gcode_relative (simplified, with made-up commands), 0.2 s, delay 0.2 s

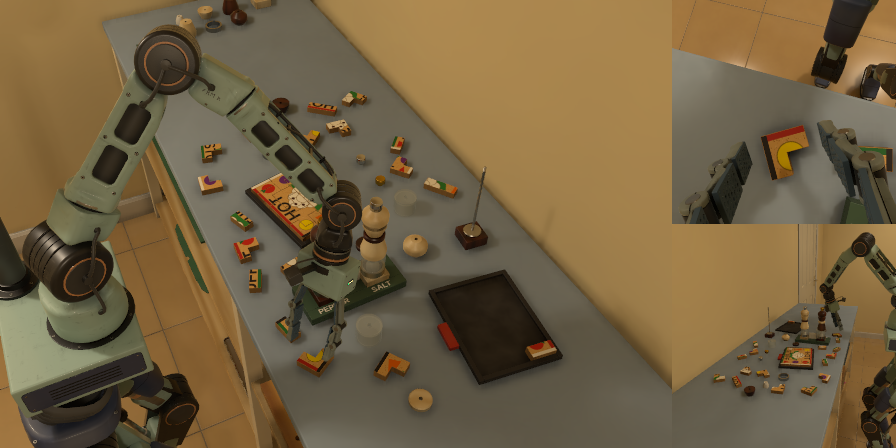R 376 -165 80, -30 -17 -94, -51 86 0, 67. Base. Camera 96 -846 1135, 30 63 -72, 90 -44 0

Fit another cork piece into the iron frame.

G4 P0
